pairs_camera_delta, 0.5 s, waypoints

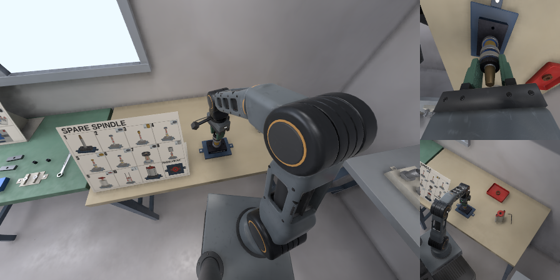R 34 -31 642, 1 58 81, -54 -68 49, 34. Base. Head 5 54. Camera 633, 0 -59 -81

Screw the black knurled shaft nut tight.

position x=-1 y=+0 z=+0 rotation rx=-0.2 ry=+0.1 rz=+0.3 grip=+14
